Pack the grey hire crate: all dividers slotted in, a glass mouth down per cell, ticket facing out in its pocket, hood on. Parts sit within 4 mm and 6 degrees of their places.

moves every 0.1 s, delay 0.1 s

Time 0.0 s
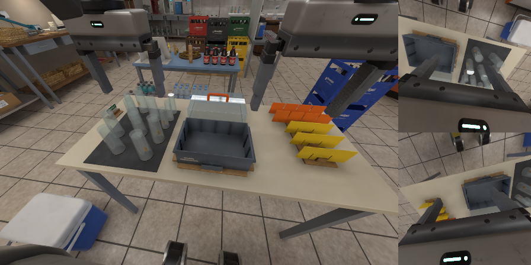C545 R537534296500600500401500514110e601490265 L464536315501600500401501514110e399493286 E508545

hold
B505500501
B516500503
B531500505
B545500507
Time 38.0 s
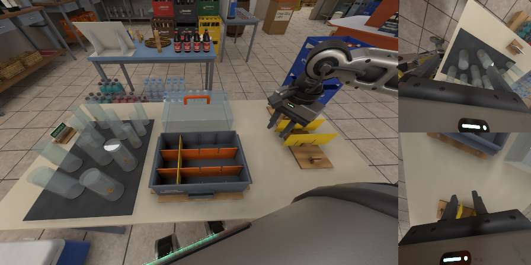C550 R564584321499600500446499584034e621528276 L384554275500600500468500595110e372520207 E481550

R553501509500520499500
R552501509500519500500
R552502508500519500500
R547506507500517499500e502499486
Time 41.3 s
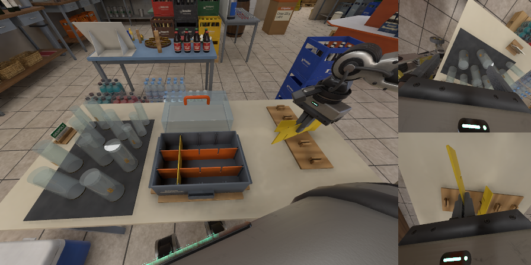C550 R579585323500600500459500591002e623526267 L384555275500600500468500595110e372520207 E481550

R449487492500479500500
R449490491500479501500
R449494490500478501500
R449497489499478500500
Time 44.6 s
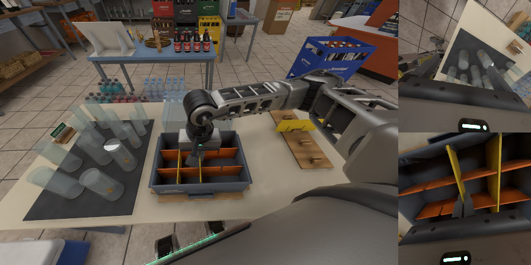C550 R499603305500600500400500496002e569548321 L384554275500600500468500595110e372520207 E481550

R500508500
R500504500
hold
hold
R500502500499500500520 L499499510500502500500
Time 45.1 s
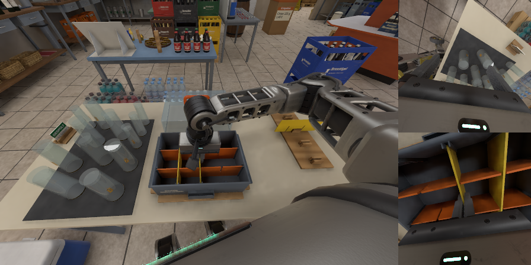C550 R499605305500600500400500496002e569550321 L384554275500600500468500595110e372520207 E481550

R500500500 L497497522500504500500
R500492500 L495494537500507500500e502480531
R500479500 L494492547500510500500
R502464501 L494491552500511501500
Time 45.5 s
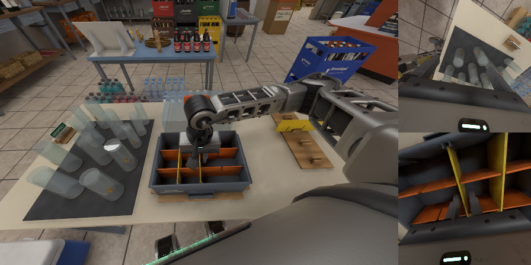C550 R499604305500600500400500496022e569549321 L383553284501600500474500597110e372516215 E481550

R507455502500502500500 L494493552500511500500
R521460508500509500500 L494493546501509500500
R535472513500515500512 L495494538501508501500
R545485517500519500500 L497495528501506501500
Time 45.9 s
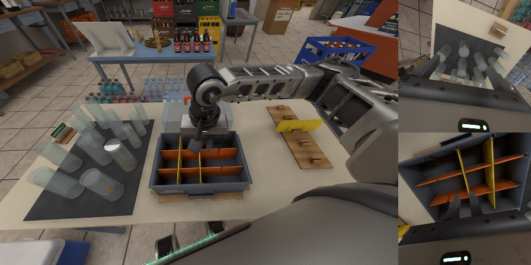C550 R503588307500600500400500502022e574541321 L380550306501600499489501599110e377509236 E481550

R549495519500521500500 L498497518501504500500e508494516
R549500519500522499500 L499498509
R549500519500521499500 L499499504
R550501519500521500500 L499500502
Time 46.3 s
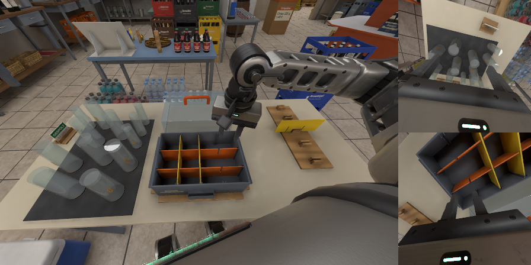C550 R524584315500600500406500533034e595537310 L379548315500600500496500600110e380507244 E481550

R550501520500521500500
R550500520500521499500
R550500519500522499500
R550501519500522500500
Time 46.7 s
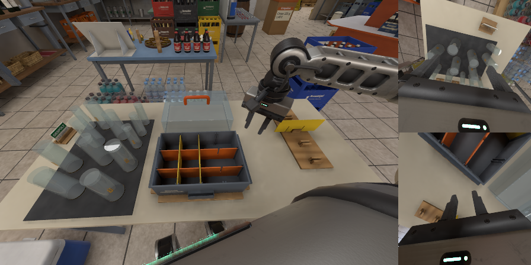C550 R546584323500600500421500561034e612533294 L378548315500600500496500600110e380507244 E481550

R550501520500521500500
R550502520500521500500
R549502519500521499500
R549501519500521499500
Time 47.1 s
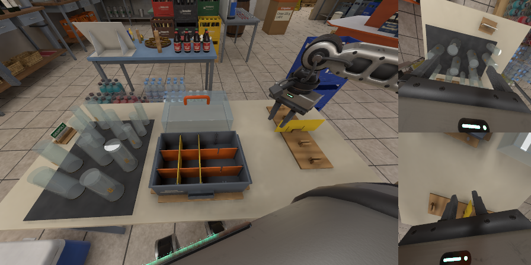C550 R568584332499600500445500584034e619530281 L378548315500600500496500600110e380507244 E481550

R550501520501521500500
R550502520501521500500
R548503518500521499500
R540508515500517499500
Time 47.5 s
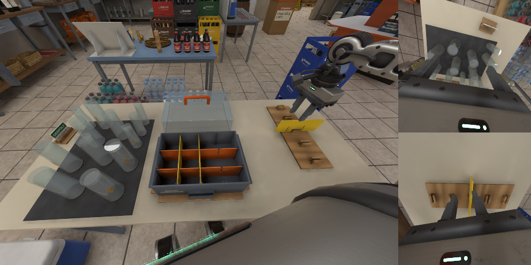C550 R588585340499600500471500596034e621528275 L378548315500600500496500600110e380507244 E481550

R530514512500513499500
R517516507500507499500
R506514503501503500500
R501509501501501500500
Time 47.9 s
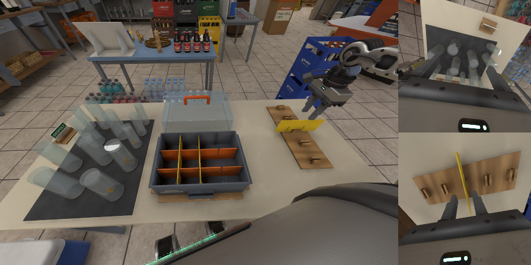C550 R604590346500600499495501600034e621528276 L378548315500600500496500600110e380507244 E481550

R500504500
hold
hold
hold
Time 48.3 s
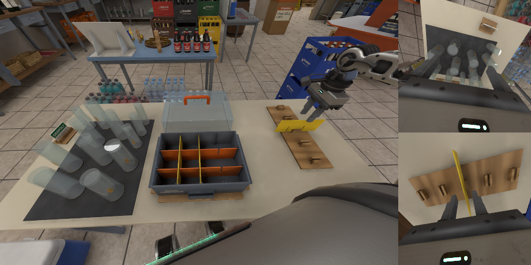C550 R604593346500600500496500600034e621528276 L378548315500600500496500600110e380507244 E481550

R500508500 L507504496500501500460
R500517500 L515508490500501500460
R500523500 L525514484500500500471
R501524500 L533518479
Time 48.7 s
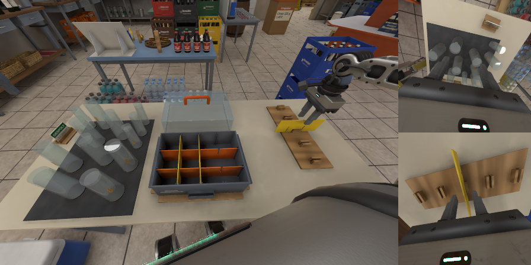C550 R604598346500600500496500600034e620529277 L383551312500600500496500600069e379508242 E481550

R501519500 L537520476
R500512500500499500466 L538521475
R500506500 L538521475e496503488
R500500500 L538521476
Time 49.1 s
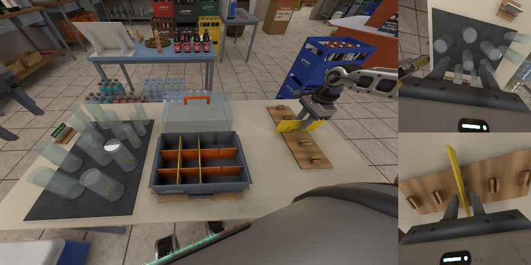C550 R604605346500600500495500600013e620530278 L399560302500600501496499600069e376511235 E481550

R500490500 L539521476
R498480500 L538521475
R487471497500495500500 L537520476
R475467494500488500500 L536520477
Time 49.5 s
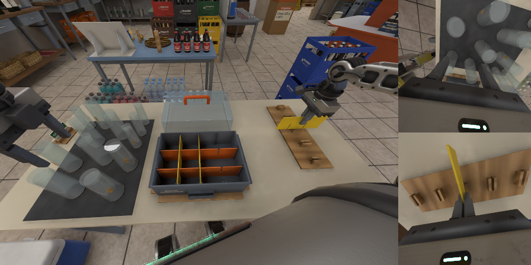C550 R603599346500600500494500600002e620529278 L416569291500600500496500600069e375513232 E481550

R463473491500482500500 L531517480
R454481489500479500500 L524513484e502499507
R450485487499477500500 L517510489e503497507
R450485486499476500500 L511506493
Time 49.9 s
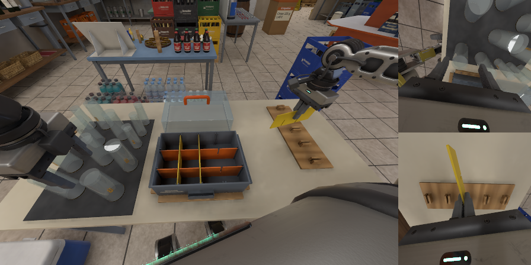C550 R589589342501600501471499596002e620529277 L428576284500600500496500600069e375513235 E481550

R451486485500476501500 L506503497
R452486483500477501500
R452486481500476500500e490502520 L501501499e500501500
R452488479499476500500
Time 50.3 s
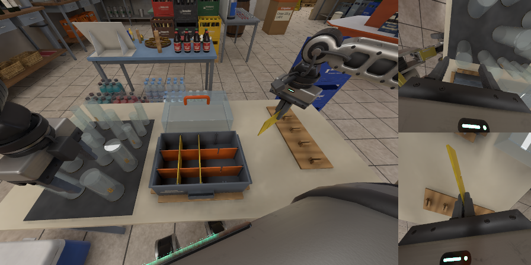C550 R564582334500600501435500576002e618531284 L431577282500600500496500600069e376513236 E481550

R453492477499476500500 L500500500
R453497475499476500500
R453498475500476501500
R454499474500476501500
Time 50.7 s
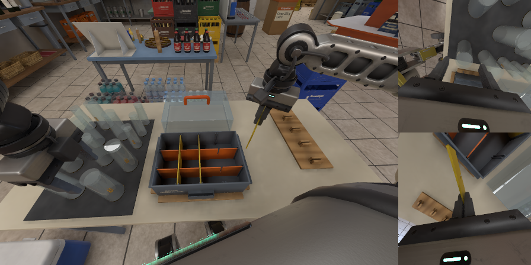C550 R543579324501600500412500547002e611532295 L431578282500600500496500600069e376513236 E481550

R455500472499476500500e471503532
R457500472499476500500
R463500475500479501500
R470501479500483501500 L500500500
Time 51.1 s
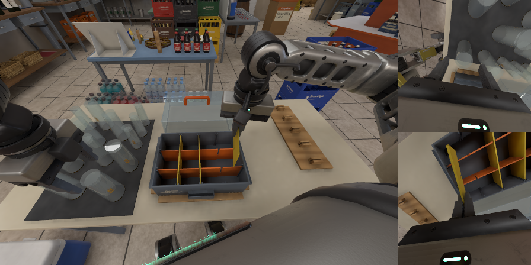C550 R524579312500600500401500512002e597535309 L431578282500600500496500600069e376513237 E481550

R479501485500489500500
R487501490500493500500
R494501495
R498502499
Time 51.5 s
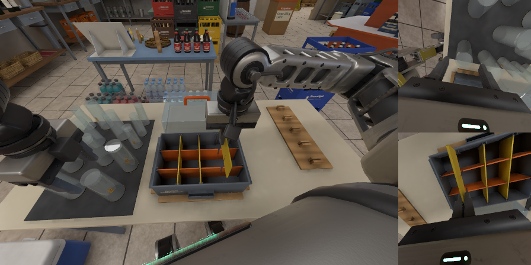C550 R516580306500600501400500496002e587536316 L431578282500600500496500600069e376513237 E481550

hold
hold
hold
R500508500500499500500
R499515500
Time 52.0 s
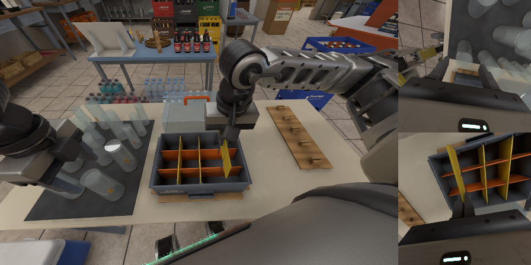C550 R516580306500600500400500496002e586537316 L431578282500600500496500600069e376513237 E481550

R500518500
R500519500
R500517499
R500515500
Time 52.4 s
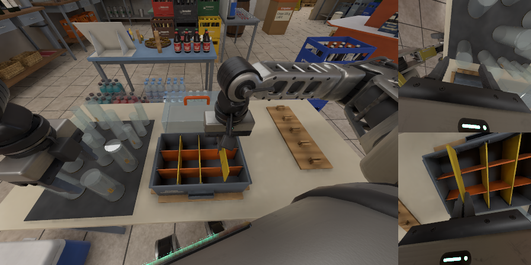C550 R515588306500600500400500495002e586540316 L431578282500600500496500600069e376513237 E481550

R500517500
R500520500
R500522500
R500522500
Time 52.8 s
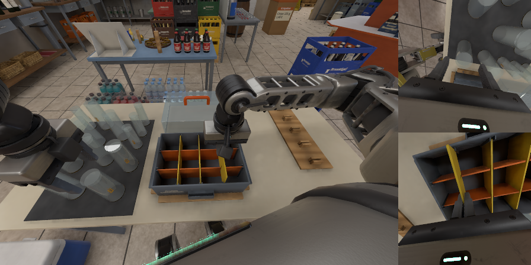C550 R516594306500600500400500495002e587544315 L431578282500600500496500600069e376513237 E481550

R500520500
R500517500
R500513500
R500509500
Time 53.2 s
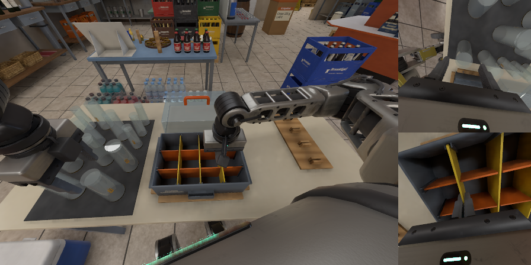C550 R516604306500600500400500495002e587548314 L431578282500600500496500600069e376513237 E481550

hold
hold
R500502500500500500520 L500507500
R500500500 L500514499
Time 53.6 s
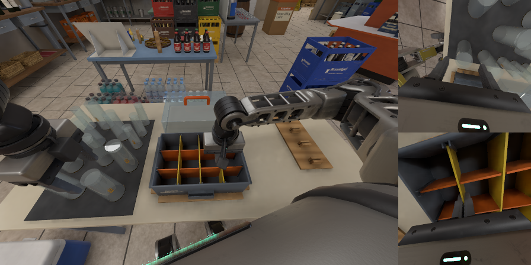C550 R516606306500600500400500495002e587549313 L431578282500600500496500600069e376513237 E481550

R500492500e500493503 L501520499
R500480500 L501522499
R501464501500501500500 L500517500
R504455503500503500500 L500510500500500500466
